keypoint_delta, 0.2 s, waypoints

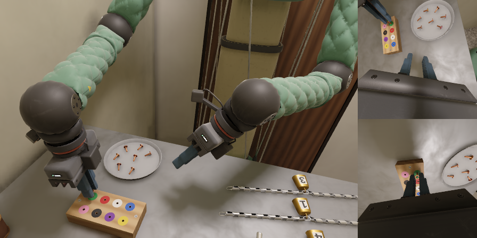R -170 420 325, 13 99 1, 12 -2 99, 11. L 30 381 382, -60 80 3, 54 37 76, 27. Camera 479, 3 57 82, 100 -5 0

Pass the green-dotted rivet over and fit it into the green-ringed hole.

R499502499501499511498500490 L500500500500501500500501500
